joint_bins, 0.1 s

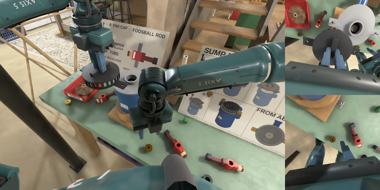R joints 99 7 -107 106 -86 72 70, 339 40 111, 0 0 -100, 47 -88 0, 46. L joints 102 49 -87 102 -79 101 35, 449 224 266, -1 0 -100, -33 -94 0, 13. Torso joints 394. Base. Head 11 46. Camera 108 16 524, 68 14 -72, 20 -98 0

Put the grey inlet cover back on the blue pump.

124 127 124 128 122 125 117 107 127 116 128 122 128 127 134 0 128 128 128 128 128 128
